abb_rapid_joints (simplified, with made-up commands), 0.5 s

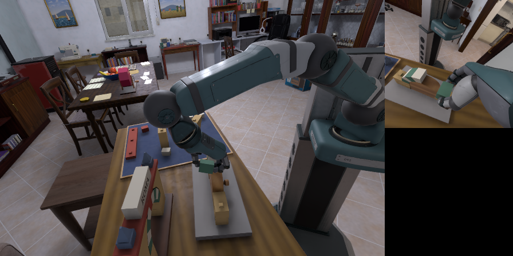R joints 51 48 55 106 -149, 371 -437 217, -21 -24 -95, -23 95 -19, 35, tips 15 21 124, 21 71 125, 5 71 125. Torso joints 636. Base. Camera 743 -313 589, -78 -33 -53, -33 94 -9
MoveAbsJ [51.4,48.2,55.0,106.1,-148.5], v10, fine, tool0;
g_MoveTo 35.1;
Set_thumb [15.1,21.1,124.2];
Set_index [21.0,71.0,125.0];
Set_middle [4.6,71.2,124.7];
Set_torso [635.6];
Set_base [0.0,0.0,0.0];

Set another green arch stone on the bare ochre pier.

MoveAbsJ [48.0,54.4,58.4,106.2,-154.6], v200, fine, tool0;
g_MoveTo 20.2;
Set_thumb [15.9,35.4,121.1];
Set_index [20.4,61.9,123.1];
Set_middle [4.9,64.6,122.5];
